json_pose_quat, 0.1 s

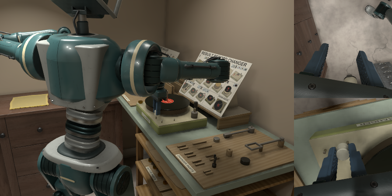R 388 -133 101, 0 0 -100, 68 73 0, 20. L 308 329 252, 1 0 -100, -92 -39 0, 50. Base. Camera -653 -530 583, 86 37 -35, 40 -92 1
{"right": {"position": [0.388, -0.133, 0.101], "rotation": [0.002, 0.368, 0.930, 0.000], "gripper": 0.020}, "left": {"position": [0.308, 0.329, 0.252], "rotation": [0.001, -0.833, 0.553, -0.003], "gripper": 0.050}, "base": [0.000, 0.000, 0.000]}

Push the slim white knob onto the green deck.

{"right": {"position": [0.389, -0.132, 0.101], "rotation": [0.001, 0.368, 0.930, -0.001], "gripper": 0.000}, "left": {"position": [0.309, 0.330, 0.251], "rotation": [0.000, -0.833, 0.553, -0.002]}, "base": [0.006, 0.000, 0.017]}
